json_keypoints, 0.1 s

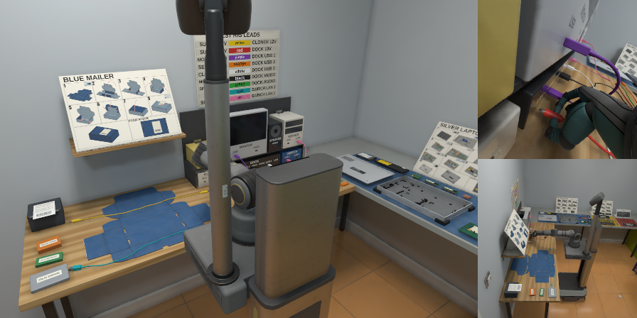R 624 -255 15, 39 -2 -92, -3 -100 1, 2, tips 15 28 90, 18 47 91, 5 38 52. Base. Camera -640 434 753, 80 -45 -40, -49 -87 -1
{"arm": {"points": [577.3, -252.9, 125.1, 624.6, -244.2, 14.6, 624.0, -266.2, 14.8], "thumb": [15.4, 27.9, 90.0], "index": [18.4, 46.6, 90.9], "middle": [5.2, 38.4, 52.2]}, "base": [0.0, 0.0, 0.000]}

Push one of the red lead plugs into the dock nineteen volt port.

{"arm": {"points": [577.2, -252.8, 125.0, 624.5, -245.2, 14.5, 624.0, -265.2, 14.7], "thumb": [16.6, 36.0, 86.5], "index": [17.7, 38.8, 85.9], "middle": [5.2, 38.4, 52.6]}}
